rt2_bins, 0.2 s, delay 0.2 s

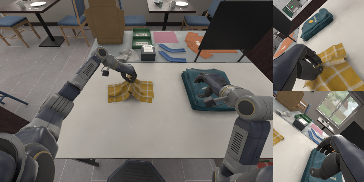R 469 -254 1021, 40 7 -91, 90 15 40, 52, tips 15 13 124, 21 80 126, 4 80 125, -13 81 122, -27 83 109. L 588 86 908, 2 -17 -99, -14 98 -17, 0, tips 15 -44 123, 21 -58 125, 4 -58 125, -12 -53 122, -27 -55 109. Base. Head 5 52. Camera 109 6 1431, 61 5 -79, 9 -100 0

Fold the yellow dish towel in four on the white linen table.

0 128 128 128 128 128 128 117 128 128 128 128 128 128 128 128 128 128 128 128 128 128 128 127 128 145 120 127 130 255 128 127 127 128 128 128 128 128 128 128 129 128 128 128 128 128 128 128 128 128
